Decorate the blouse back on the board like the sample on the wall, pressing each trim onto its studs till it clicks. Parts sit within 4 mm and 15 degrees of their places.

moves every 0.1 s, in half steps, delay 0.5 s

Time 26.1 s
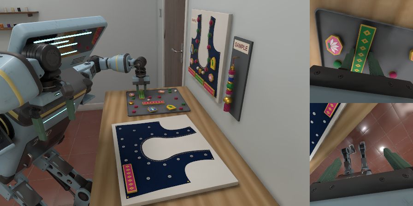C526 R425589391499600500463500407110e395558325 L476646583500600500599500511031e399594591

L498452484e506502500
L497442466e506490500
L496452438500498500500e509474499
L493470408e515484500
L491484397500498500500e526498500
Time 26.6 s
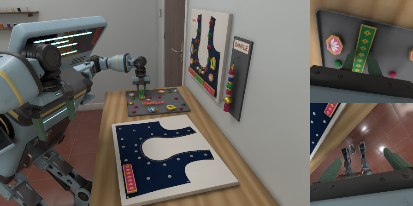C526 R425589391499600500463500407110e395558325 L476643583500600500599500511030e399594591

L492494395e532502500
L492500393498498499500e541502500
L492500393e554500496
L492500395499498502500e565498494
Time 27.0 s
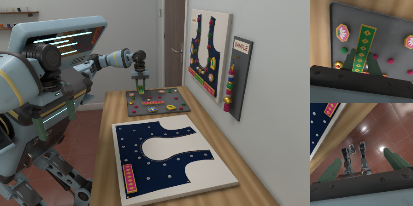C526 R425589391499600500463500407110e395558325 L475633573500600500599500512030e401591591

L492500395499496502500e575504492
L492498393
L492500395498498499500
L490500394500498500500
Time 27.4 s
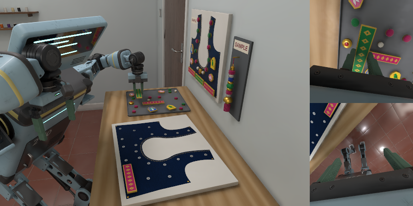C526 R425588391499600500463500407110e395558325 L473632552500600501599500513030e407591591

L492500395500496500500
L492500393e618508440
L492500393e613500430
L492500395500498500500
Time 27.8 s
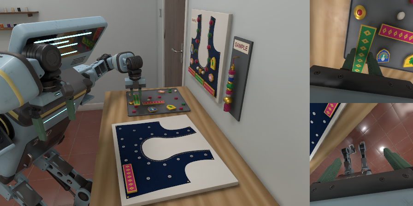C526 R425589391499600500463500407110e395558325 L471631526500600500599500515030e430592587

L490498394500496500500
L490500394
L490500394498498499500
L492500395498498499500
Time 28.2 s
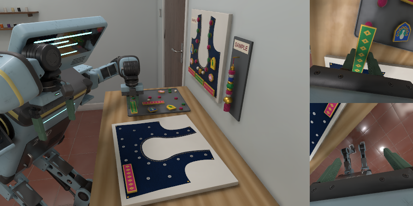C526 R425588391499600500463500407110e395558325 L468631503500600500599500517030e455593574

L492500395498498499500e554494386
L490500394500498500500e544488384
L490500394500498500500
L489502396498498499500
